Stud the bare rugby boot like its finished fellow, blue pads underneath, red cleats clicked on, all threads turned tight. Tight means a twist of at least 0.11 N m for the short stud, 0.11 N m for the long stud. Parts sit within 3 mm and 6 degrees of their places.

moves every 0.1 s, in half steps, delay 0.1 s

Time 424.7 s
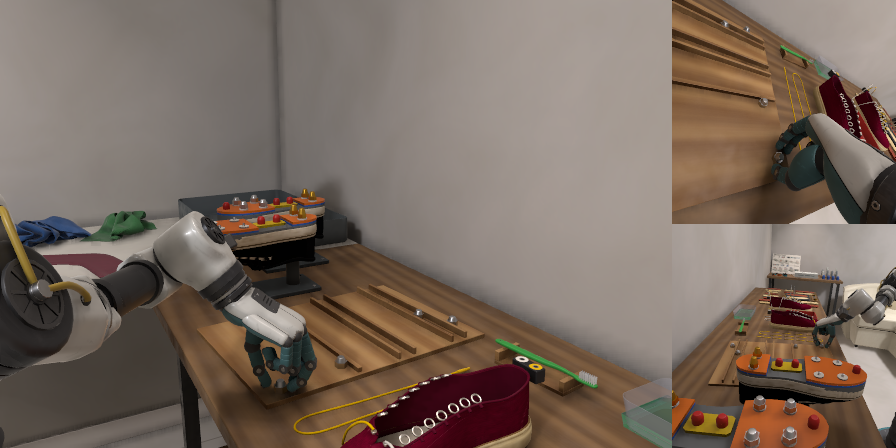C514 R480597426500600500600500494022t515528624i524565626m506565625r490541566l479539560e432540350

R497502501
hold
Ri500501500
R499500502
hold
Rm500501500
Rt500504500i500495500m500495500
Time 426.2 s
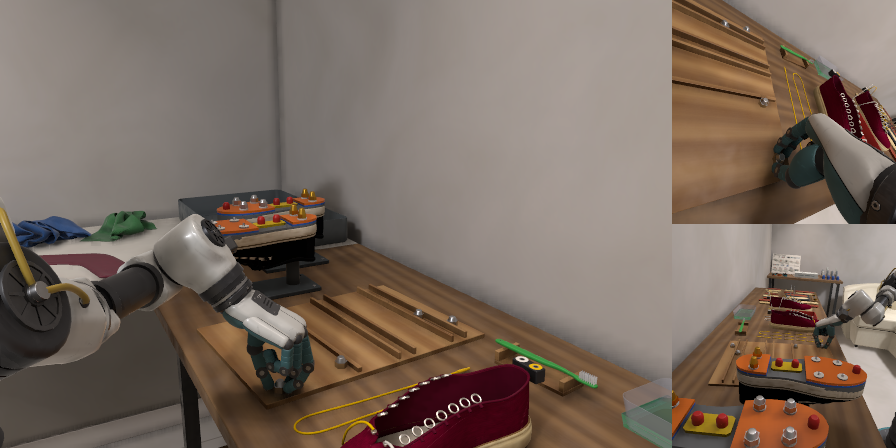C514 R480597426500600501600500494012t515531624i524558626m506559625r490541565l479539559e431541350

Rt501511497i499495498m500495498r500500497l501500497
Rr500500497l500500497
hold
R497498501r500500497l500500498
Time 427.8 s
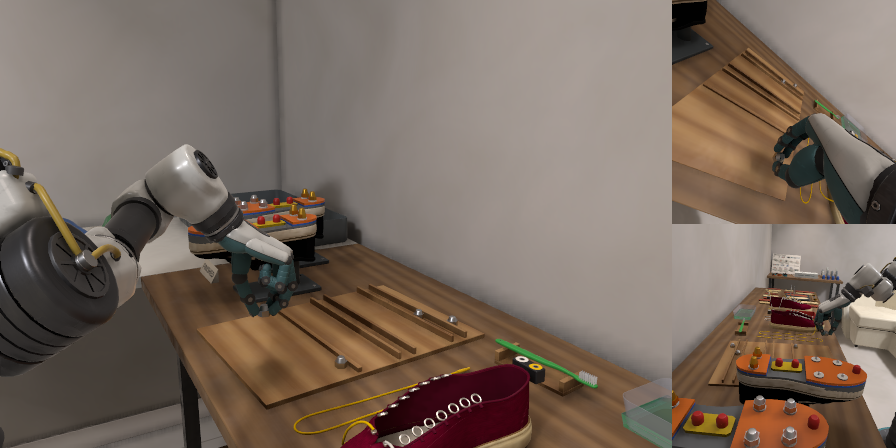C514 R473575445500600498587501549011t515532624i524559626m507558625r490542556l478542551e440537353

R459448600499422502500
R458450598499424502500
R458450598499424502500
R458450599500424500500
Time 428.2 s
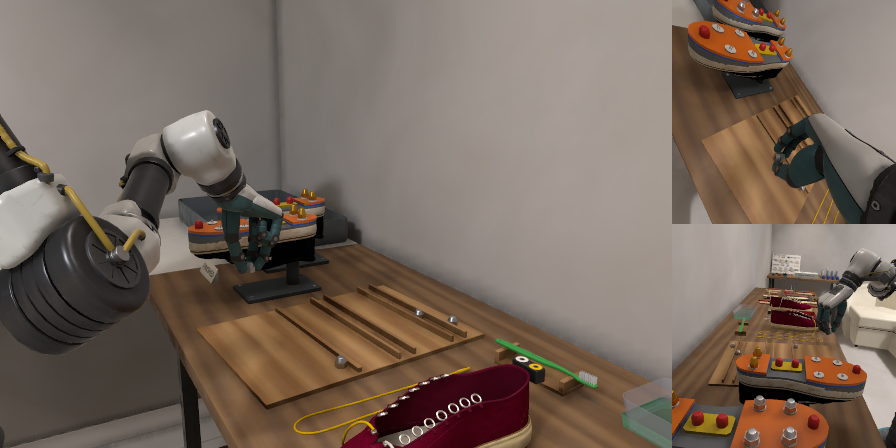C514 R464563467500600497544503590011t515532624i524559626m507558625r490542556l478542551e442540372

R458452598502424501500
R459452596501424503500
R460454592501424503500
R460454594502422501500
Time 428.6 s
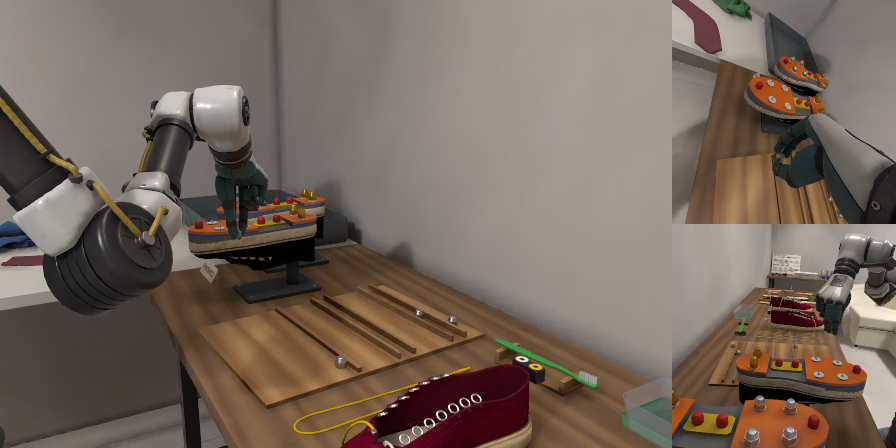C514 R456554487501600497492503600011t515532624i524559626m507558625r490542556l478542551e440540395

R460458592502424501500
R462462588502424501500
R464468583502426501500t502510497r500501500
R468482571504432501500
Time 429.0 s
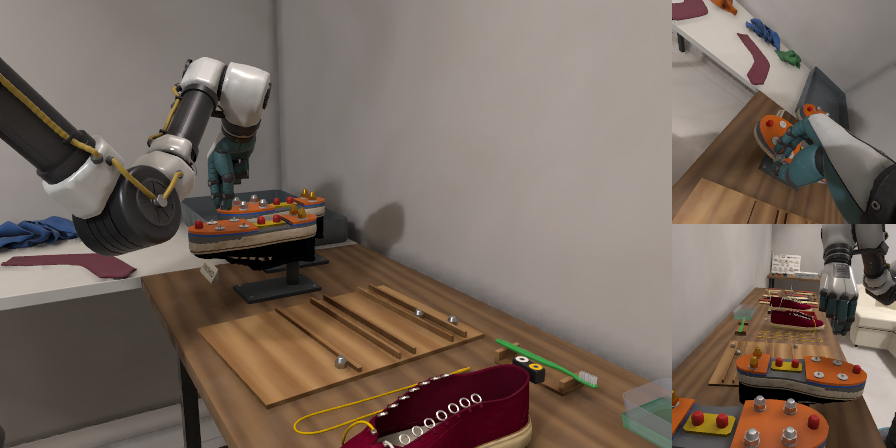C514 R448547505501600498442502582011t515532624i524559626m507558625r490542556l478542551e435531422

R473502552504444501500
R480522531502460501500
R491534512502478501500
R497530501502490501500
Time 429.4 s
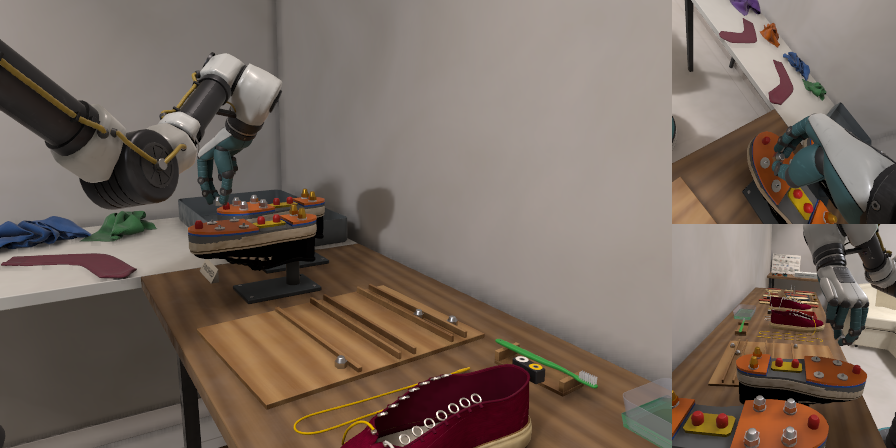C514 R444550513500600500421500561011t516533624i524559626m507558625r490543556l478542551e432524432

R499516497
R498502499501500498500
hold
hold
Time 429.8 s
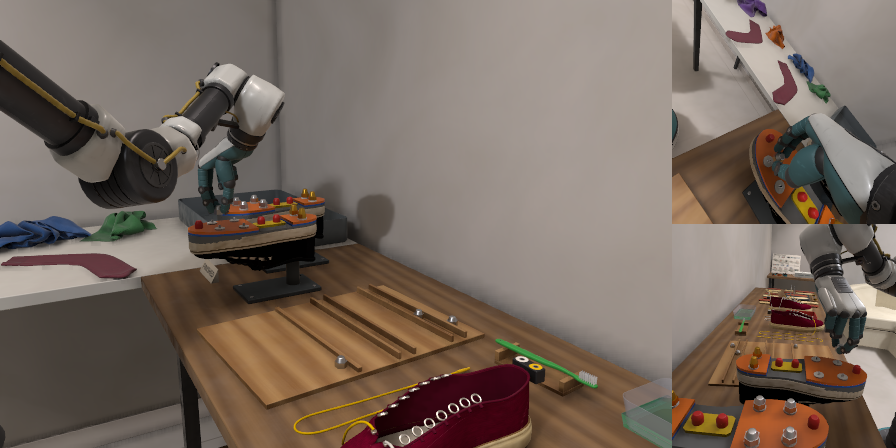C514 R445553513500600500420500559011t516533624i524559626m507558625r490543556l478542551e432524433

hold
hold
R498496495
R496496494
hold
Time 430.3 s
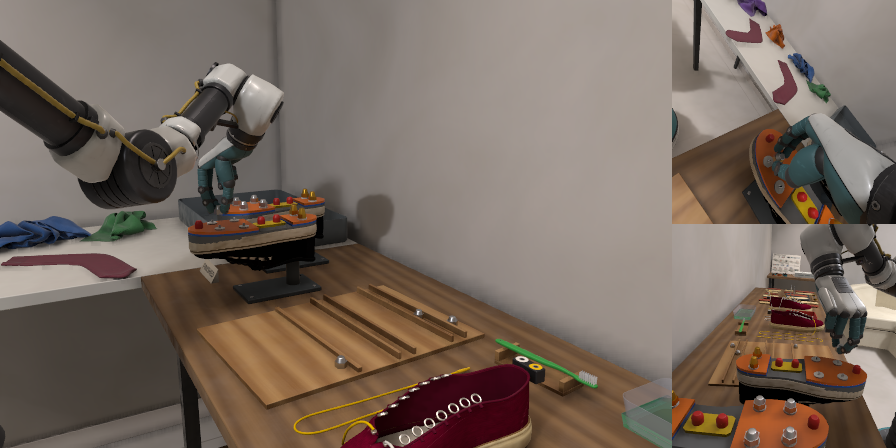C514 R445553513500600500420500559011t516533624i524559626m507558625r490543556l478542551e431524432

R497494497
hold
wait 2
Rt501509498
hold
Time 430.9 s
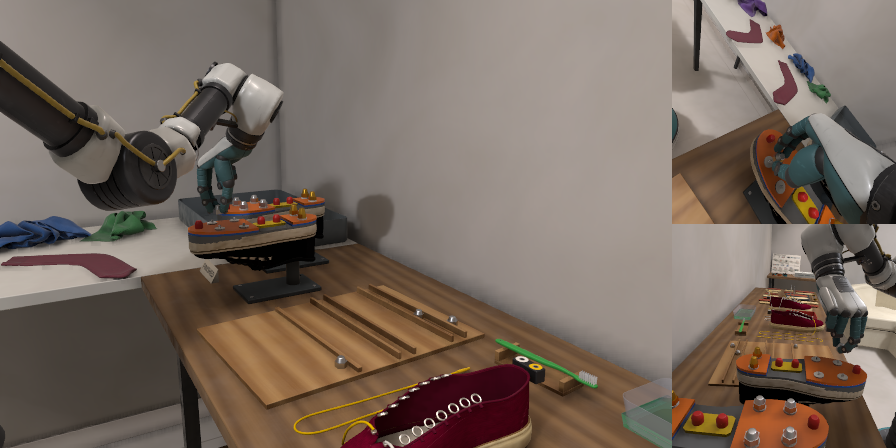C514 R445553513500600500420500559011t516533624i524559626m507558625r490543556l478542551e431524432

hold
hold
R498508499
R498518499
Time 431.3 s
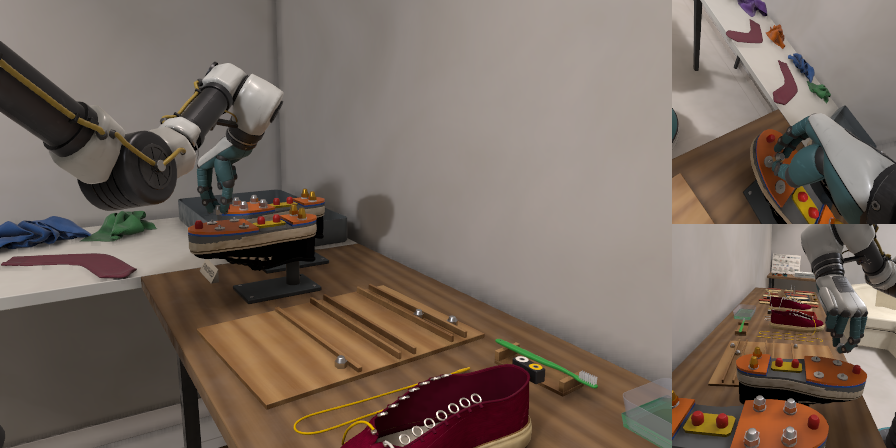C514 R445553513500600500420500559011t516532625i524559626m507558625r490543556l478542551e431524432

R498522499
R496518499
R496514499
R496510499
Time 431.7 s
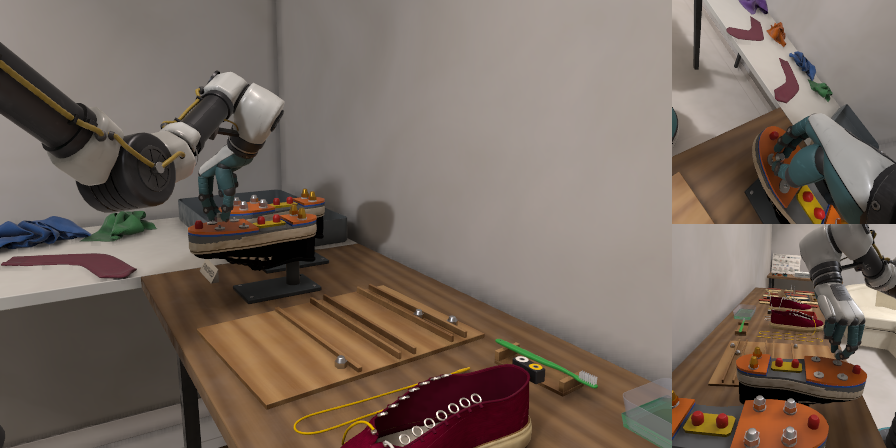C514 R445558513500600500420500560011t516532625i524559626m507558625r490543556l478542551e431525432

R499506497
R497504497
hold
hold
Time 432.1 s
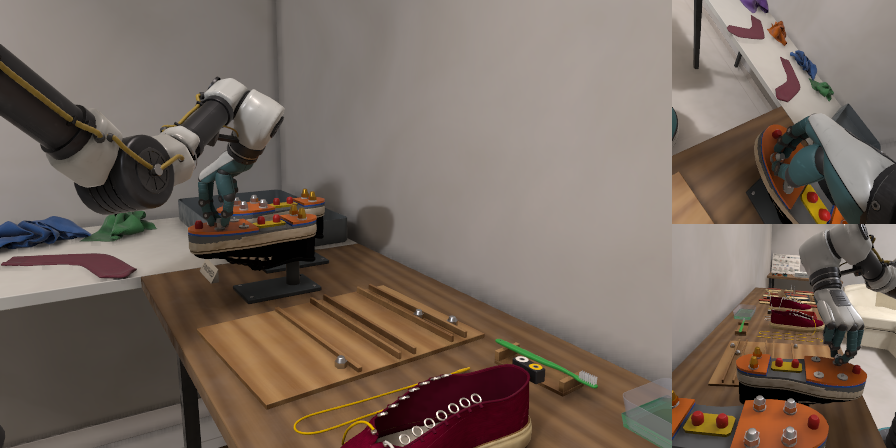C514 R445560513500600500420500559011t516532625i524559626m507558625r490543556l478542551e431526432

R498498499500536500500t501514495i498492497m499494497
R498498499500570500500t501518494i498490497m499492497
R497498497500588500500
R496498499500590500500
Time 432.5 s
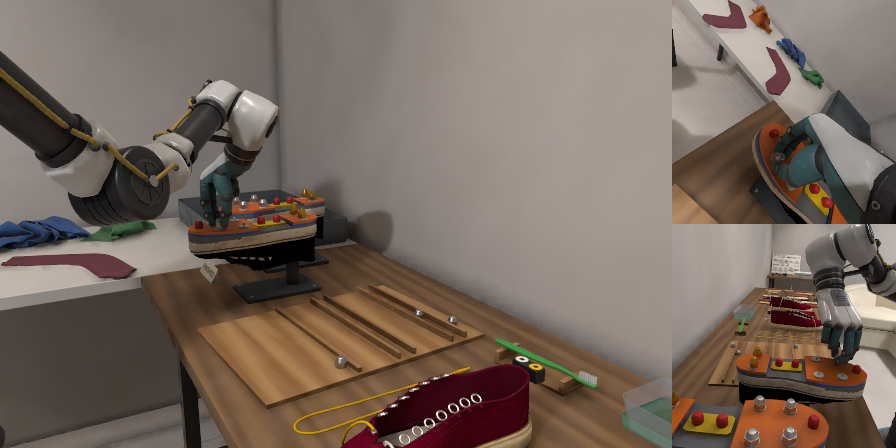C514 R445560513500600500435500576010t516533624i524558626m506557625r490543556l478542551e429530427

R498498499500592500500
R497498501500590500500
R496498499501590498500
R496498499501586498500
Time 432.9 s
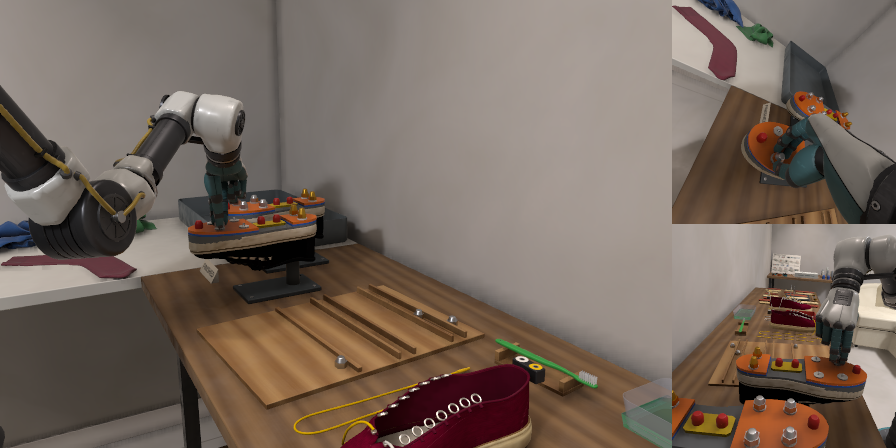C514 R445560513499600500499500600010t515533624i525558626m506557625r490543556l478542551e415540421

R498498499501556498500
R497498501501524498500
hold
R498498499t504518494
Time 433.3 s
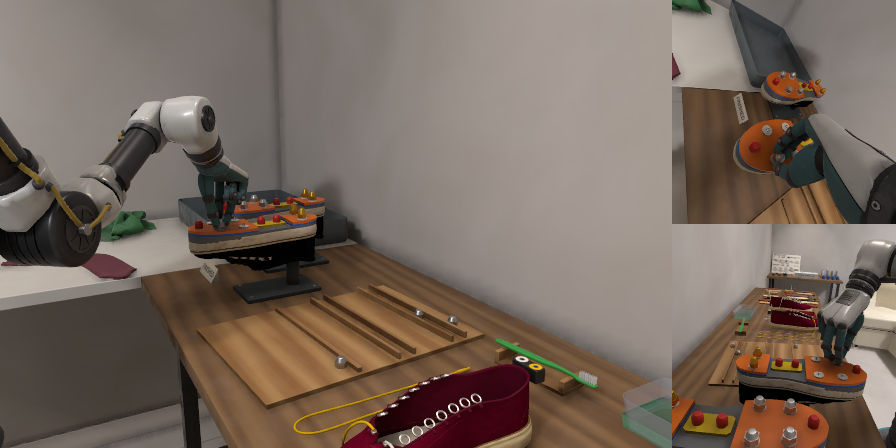C514 R445560513500600500531500595010t514533624i524557626m506557625r490543556l478542551e409541422

hold
Rt502509497i499495498m500497498
Rt499500500i500499500m500501500
Rt499498500i500502500m500502500
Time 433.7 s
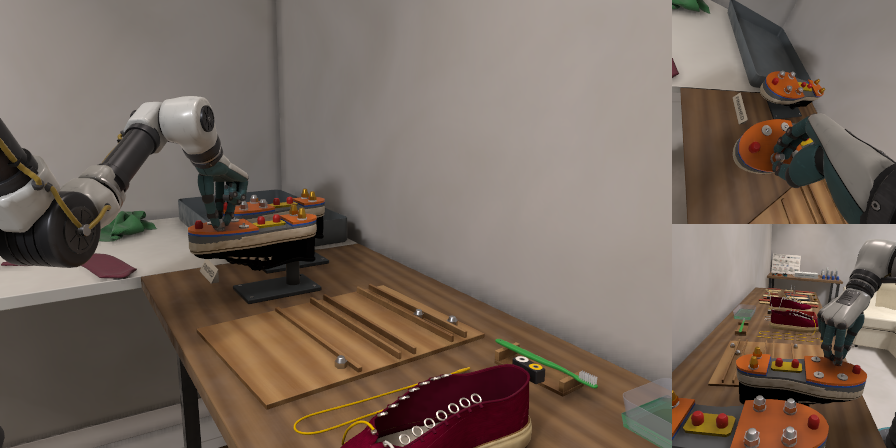C514 R445560513500600500531500595010t515532624i525558626m506557625r490543556l478542551e409541422

Rt500496500i500504500m500504500
Rt500495499i500509499m500508500r500499502l500499501
Ri499507499r500497503l501497503
Rt501499500r500498506l500498505
Rt501501500i499500500
